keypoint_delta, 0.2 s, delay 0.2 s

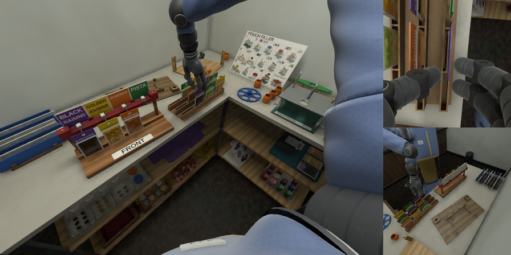R 22 472 724, 15 98 13, 70 -1 -71, 14, tips 0 -19 176, 15 18 178, -15 17 178. Base. Camera 634, 0 74 68, 100 0 0

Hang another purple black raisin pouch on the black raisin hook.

R500507499496499505502499499t500500500i500500500m500500500 B500500500
